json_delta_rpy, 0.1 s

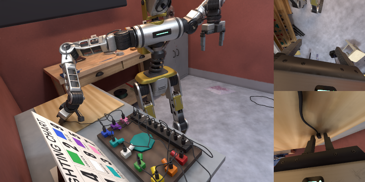R 122 -656 25, -45 -54 -71, 77 -64 0, 28. L 262 219 260, 0 0 -100, 0 100 0, 110. Base. Camera 974 -459 524, -85 25 -47, 35 92 -15

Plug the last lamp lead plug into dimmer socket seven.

{"right": {"rotation": {"roll": 0.0, "pitch": 0.0, "yaw": 0.2}, "grip": 0.00}}
